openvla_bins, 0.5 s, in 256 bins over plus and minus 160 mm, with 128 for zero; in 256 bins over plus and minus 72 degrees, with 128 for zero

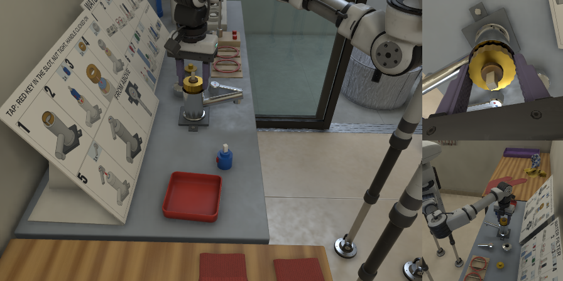R -44 -147 877, -1 75 66, -97 -16 18, 50. Camera 575, 1 -75 -66

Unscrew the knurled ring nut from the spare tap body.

128 128 128 129 50 61 85
